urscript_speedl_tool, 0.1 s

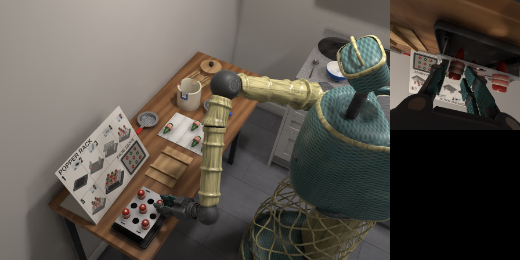R -46 1370 829, -76 48 44, -50 0 -86, 38. Base. Camera 1464, 5 74 67, 100 -6 0

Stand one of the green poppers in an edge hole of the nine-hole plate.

speedl(in_tool([-0.023, 0.001, -0.017, 0.00, 0.09, 0.09]), a=5)
rq_move(169)
set_base([0.000, 0.000, 0.00])
